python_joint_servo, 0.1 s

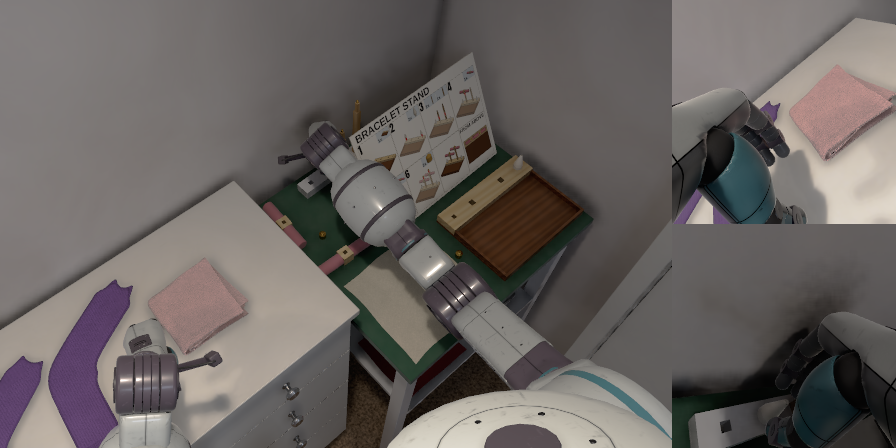R joints 60 12 -18 55 -9 -68 39, 952 -320 80, 3 -13 -99, 87 -49 9, 34, tips 22 31 153, 30 86 154, 6 85 154. L joints 32 29 -8 134 26 -109 27, 560 241 265, -1 0 -100, -100 0 1, 60, tips 21 -18 153, 30 -98 154, 6 -98 154. Torso joints 539. Base. Camera 42 192 1364, 47 -28 -83, -51 -86 0
right.servo_j([1.053, 0.207, -0.312, 0.967, -0.153, -1.191, 0.681])
right.gripper.move(0.034)
right.move_thumb(0.022, 0.031, 0.153)
right.move_index(0.030, 0.086, 0.154)
right.move_middle(0.006, 0.085, 0.154)
left.servo_j([0.565, 0.507, -0.135, 2.342, 0.457, -1.895, 0.465])
left.gripper.move(0.060)
left.move_thumb(0.021, -0.018, 0.153)
left.move_index(0.030, -0.098, 0.154)
left.move_middle(0.006, -0.098, 0.154)
torso.move(0.539)
base.move(0.000, 0.000, 0.000)

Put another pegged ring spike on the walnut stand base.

right.servo_j([1.049, 0.201, -0.315, 0.922, -0.165, -1.141, 0.698])
right.gripper.move(0.031)
right.move_thumb(0.021, 0.033, 0.153)
right.move_index(0.029, 0.084, 0.154)
left.servo_j([0.565, 0.507, -0.135, 2.344, 0.457, -1.896, 0.465])
